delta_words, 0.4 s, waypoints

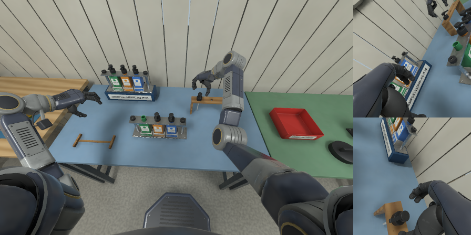R 134 475 548, 0 100 1, -71 -1 70, 67, tips 15 5 124, 23 87 125, 6 88 125, -10 40 66, -21 39 60. L -388 436 384, 9 94 33, -65 31 -69, 70, tips 15 -4 124, 24 -89 126, 6 -89 125, -10 -40 66, -21 -39 60. Base. Camera 661, 0 80 60, 100 0 0

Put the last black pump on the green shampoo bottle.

R right 1 down 10 away 1 tipaway 0 close 6t500506500i500496500m500496500r500500500l500500500 L right 0 open 1t500500500i500500500m500500500r500500500l501500499 B500500500
